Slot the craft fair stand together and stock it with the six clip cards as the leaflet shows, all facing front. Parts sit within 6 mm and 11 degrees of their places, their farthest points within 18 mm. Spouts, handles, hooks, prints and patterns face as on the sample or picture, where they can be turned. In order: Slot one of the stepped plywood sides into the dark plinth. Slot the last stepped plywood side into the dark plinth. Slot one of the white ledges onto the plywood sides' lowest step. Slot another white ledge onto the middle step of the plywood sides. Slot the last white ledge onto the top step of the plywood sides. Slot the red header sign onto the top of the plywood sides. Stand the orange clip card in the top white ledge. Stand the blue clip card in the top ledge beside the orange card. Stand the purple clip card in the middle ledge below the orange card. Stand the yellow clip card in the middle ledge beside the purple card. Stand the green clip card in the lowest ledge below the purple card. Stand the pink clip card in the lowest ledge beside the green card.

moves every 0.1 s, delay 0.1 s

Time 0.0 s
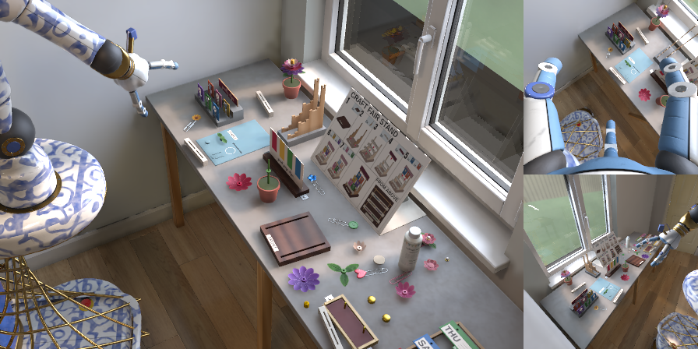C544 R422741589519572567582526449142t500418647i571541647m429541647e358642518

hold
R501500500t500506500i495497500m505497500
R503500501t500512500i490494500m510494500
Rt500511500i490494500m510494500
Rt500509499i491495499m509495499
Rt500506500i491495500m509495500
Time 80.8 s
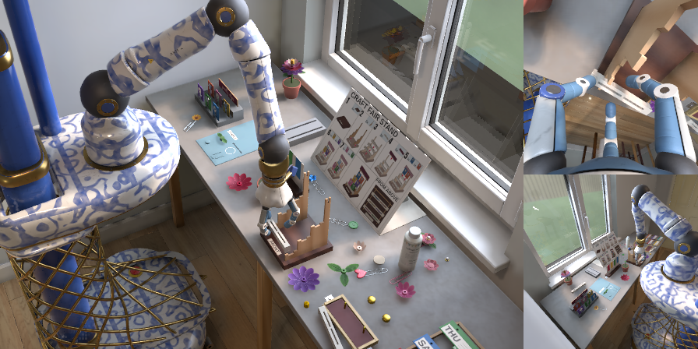C544 R505817537503600497546496411050t500467647i528517647m471517647e476684569

R500501500
hold
hold
hold
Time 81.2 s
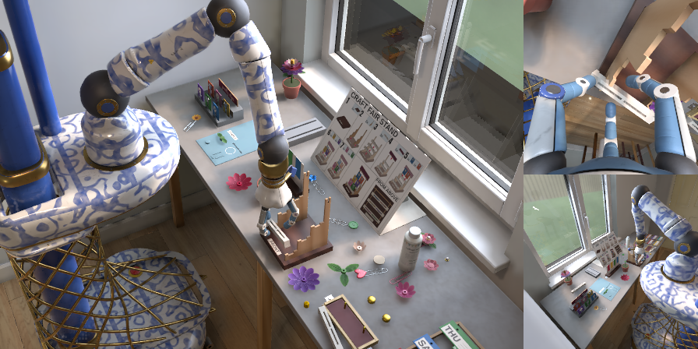C544 R504817537503600497546496411050t500467647i528517647m471517647e476684569

R499501500
hold
R498501500
R498501500
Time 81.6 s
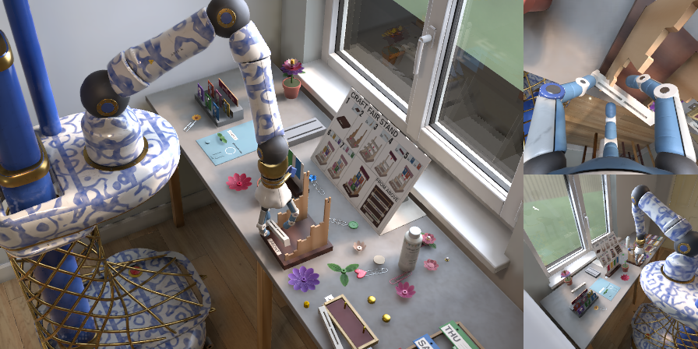C544 R504817537503600497545496411050t500467647i528517647m471517647e476684569

hold
hold
R499498500t500501500
R499496501
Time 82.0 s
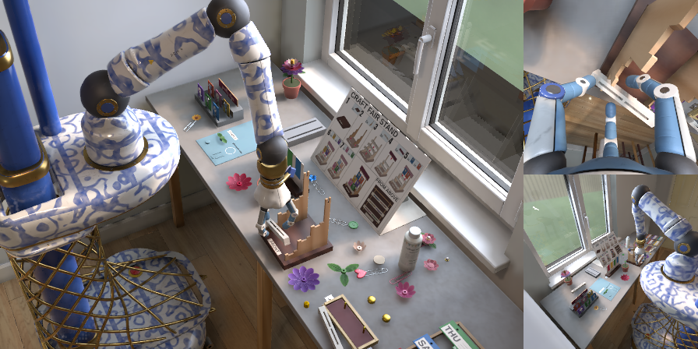C544 R504818537503600497545496411050t500467647i528517647m471517647e476684568

R499496503501500501500
R500498505502500501500
R501498504502500501500t500499500
R501498503
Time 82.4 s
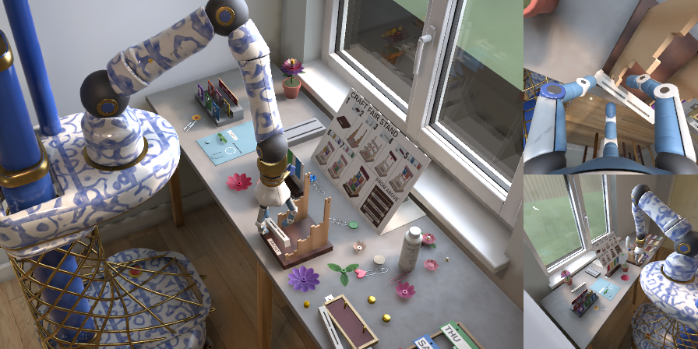C544 R503816538502600498546498411050t500468647i528517647m471517647e476683569

R500499502501500501500
hold
hold
Rt500490500i491495500m509495500
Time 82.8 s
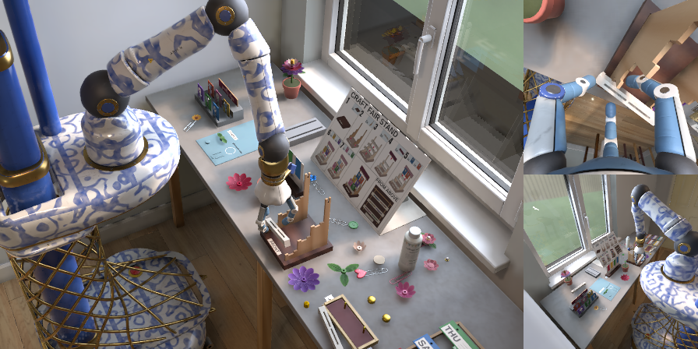C544 R503816539501600500546499411050t500467647i528517647m471517647e476683570

hold
hold
hold
hold
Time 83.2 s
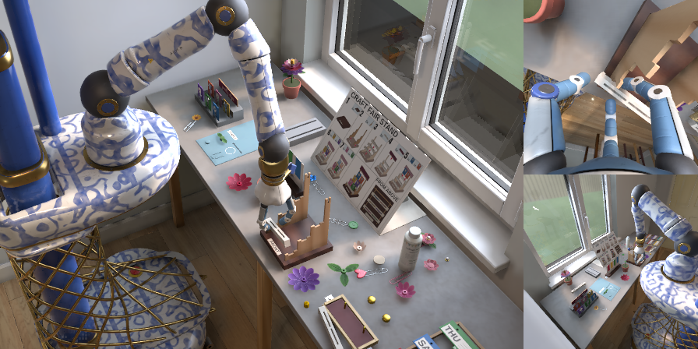C544 R503816539501600500546499411045t500457647i521512647m479512647e476683569

hold
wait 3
R500503500498500499500
R500506500497500498500
R500508500496500498500
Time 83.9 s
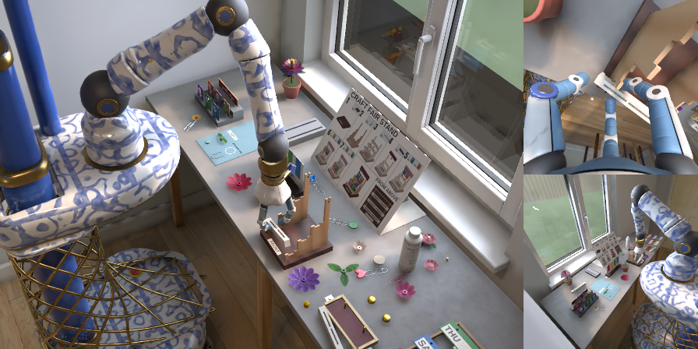C544 R504817539502600498545497411043t500457647i520512647m480512647e476683570

R500509500496500498500
R499508501496500498500
R499507500496500498500
R500505500
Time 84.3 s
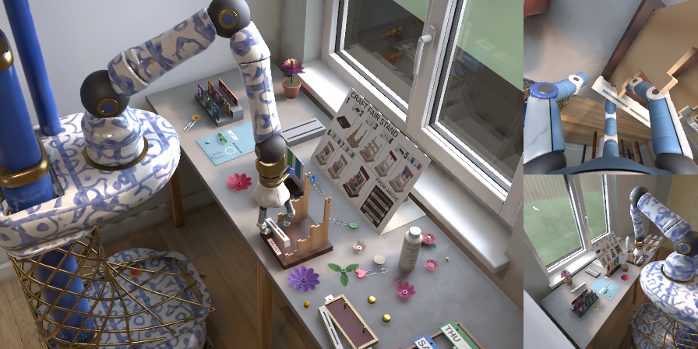C544 R504820539505600492545491411043t500457647i520512647m480512647e477685570

R500503500499500500500
R500501500499500500500
hold
hold
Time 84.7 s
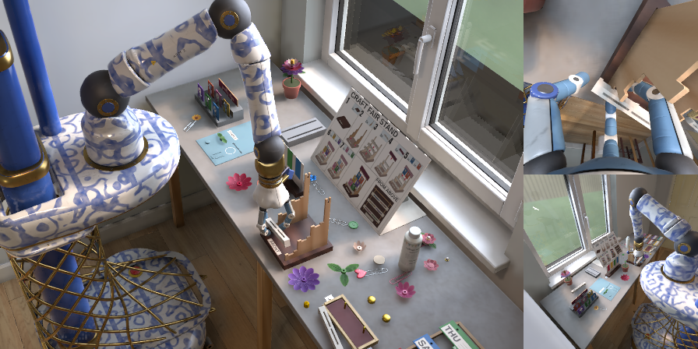C544 R504822539505599490545489412043t500457647i520512647m480512647e477686571

Rt500509500i497498500m503498500
hold
hold
hold
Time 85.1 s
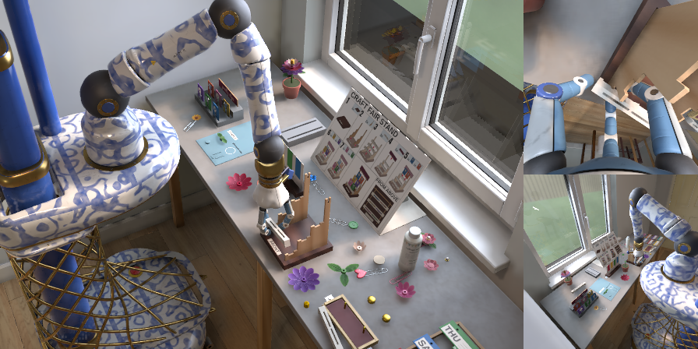C544 R504822539505599490545489412035t500464647i517510647m482510647e477686571

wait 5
Rt500511500
hold
Rt500512500
Rt500515498
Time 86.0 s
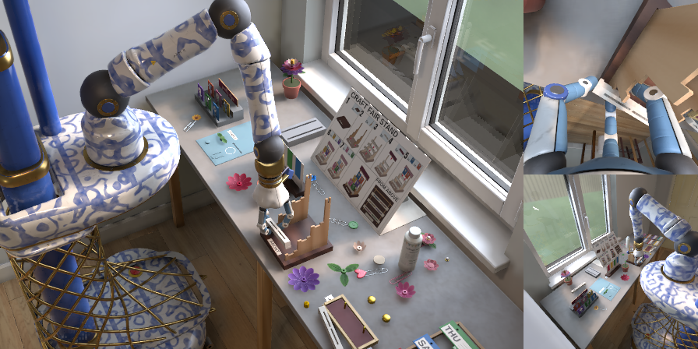C544 R503822539505599490545489412029t500471648i517510647m483510647e477686571

Rt500518495i500498499m501498499
Rt500517493m501496499
Rt500512493i500496498m502494499
Rt500503496i500495498m502493499
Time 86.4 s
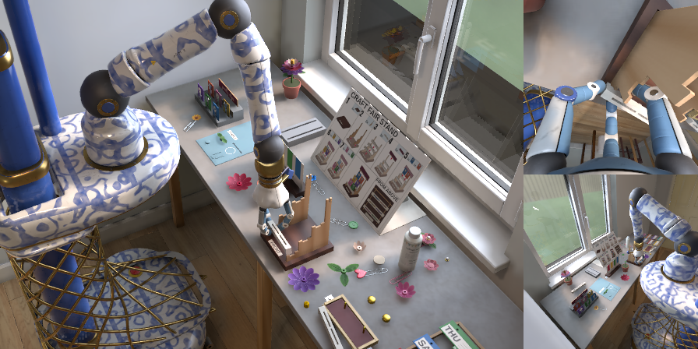C544 R503822539505599490545489412021t500485646i517511647m483511647e477686571

Rt500493499i500494498m502492498
Rt500486502i499494499
hold
Rt500497503i499505502m499506501
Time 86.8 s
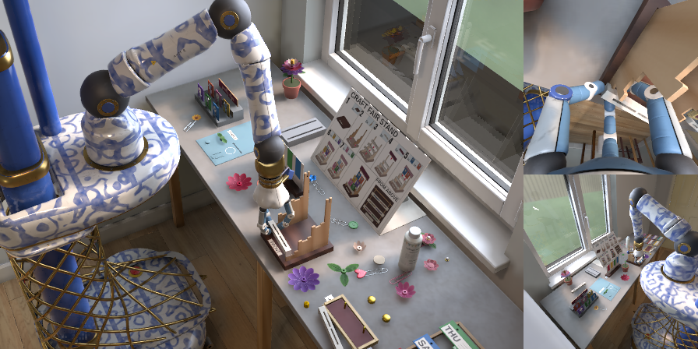C544 R504822539505599490545489412022t500479644i517507645m484506646e477686571

Rt500502502i499509503m498510502
Ri499508502m497512502
Rt500502500i500501500m499502500
Ri501497499m500496500
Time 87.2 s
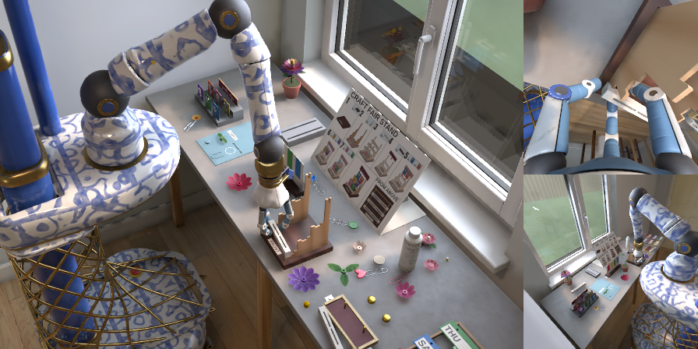C544 R504822539505599490545489412029t500476647i516513648m483514647e477686571

Ri501496499m501495499
Rm501497499
Ri503501500m498500500
R500494500t500495500i508504500m493503500
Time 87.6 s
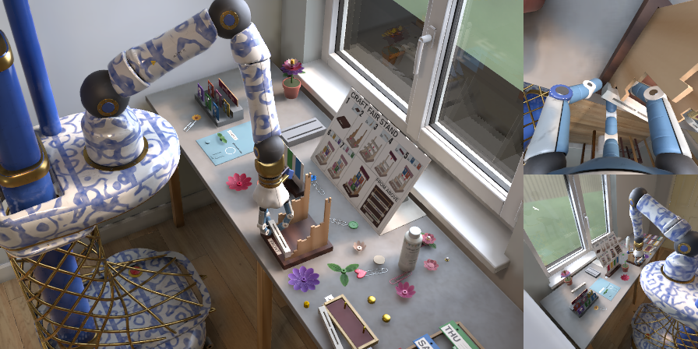C544 R504822539505599490545489412026t500477647i517510647m483511647e477686571

R500487500t500494500i508504500m492504500
R499483500500503500500
R498484499500506500500i503502500
R497487496501512499500
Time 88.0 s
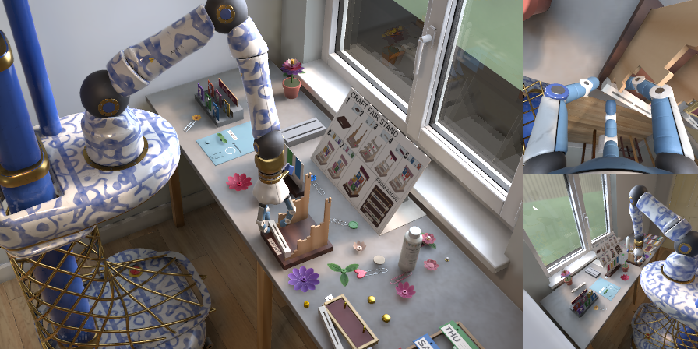C544 R503817539505599490544489411040t500472647i524514647m476514647e475683573

R496491492501519498500
R496493490501523498500
R496494491501524498500
R496494490501524498500
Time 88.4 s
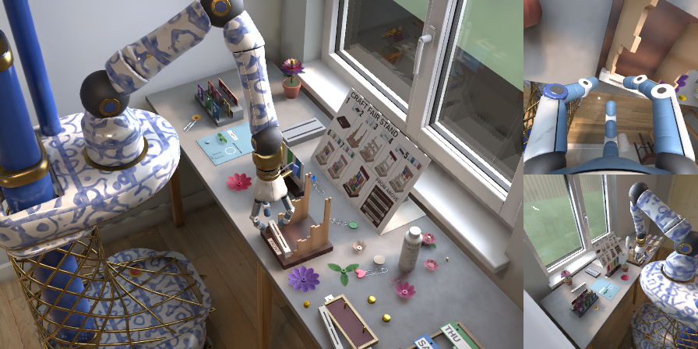C544 R502813536505599491520490403042t500471647i525515647m475515647e473681575

R496495490501524498500
R496495491501524499500
R497495491502525498500
R500497492502524498500
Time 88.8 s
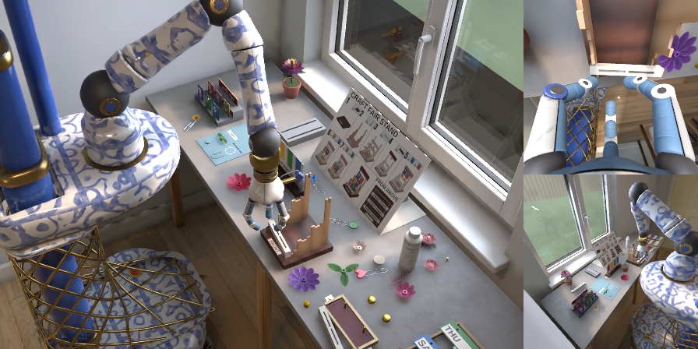C544 R500810532504599491484492402042t500471647i525515647m475515647e472681575

R502499493501524498500
R504500495501524498500e503510509
R505501496501524498500e504511508
R507502496501524498500
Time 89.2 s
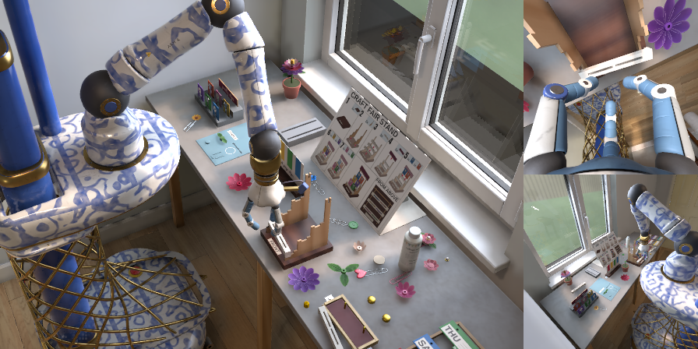C544 R501810529504600492449495414042t500471647i525515647m475515647e473683577

R508503496501524498500
R508503496501524498500
R508503497501524498500
R508503497501524498500
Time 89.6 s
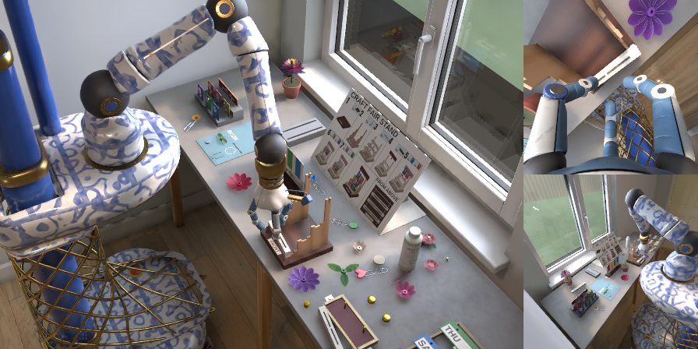C544 R504811527504600492422499438042t500471647i525515647m475515647e475687579

R508503496501523498500
R506502498501516499500
R502501499
hold
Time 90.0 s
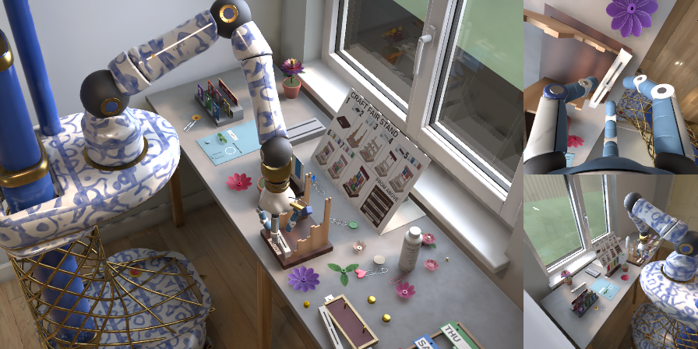C544 R507812526504600493406501465042t500471647i525515647m475515647e477691579

hold
hold
R500504501501500499500t500505500i495497500m504498500
R500509501501501499500m504497500
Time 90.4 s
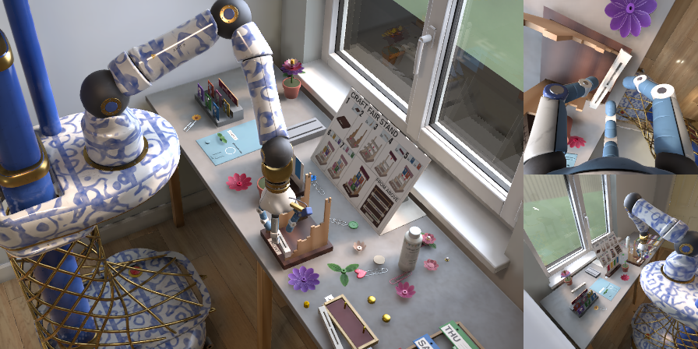C544 R507812526504600493406502466042t500471647i525515647m475515647e477691579

R500511500t500505500m504497500
R500511500t500506498i493496497m507496497
R500509500t500501500i499499500m502499500
R500507500
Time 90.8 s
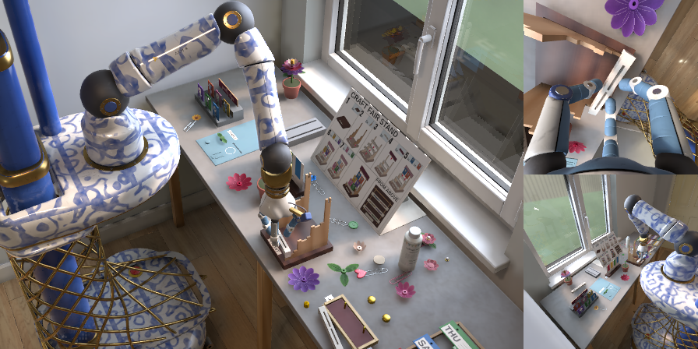C544 R507817526505600494406502467027t500479646i518511646m482511645e479694578

Ri502501501m498501501
hold
hold
R500500500t500505500i495497500m504498500
hold
